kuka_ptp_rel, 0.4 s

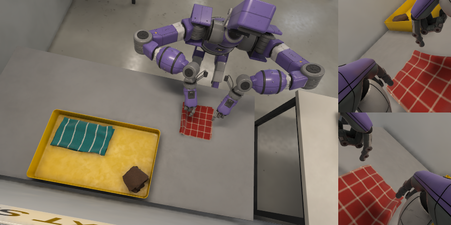R joints 126 61 -83 130 66 -74 55, 489 -148 900, 0 0 -100, 96 29 0, 57, tips 15 -3 124, 15 96 125, 6 43 74, -10 40 66. L joints 152 33 -112 123 68 -59 78, 489 11 898, -1 -1 -100, -93 38 0, 58, tips 15 3 124, 15 -96 125, 7 -44 74, -10 -41 66. Torso joints 288. Base. Camera 944 -300 1882, -37 5 -93, -17 98 12

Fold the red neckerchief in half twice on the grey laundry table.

L: PTP_REL {A1 -5.05, A2 8.32, A3 -2.56, A4 -3.07, A5 -10.15, A6 15.35, A7 -14.14}
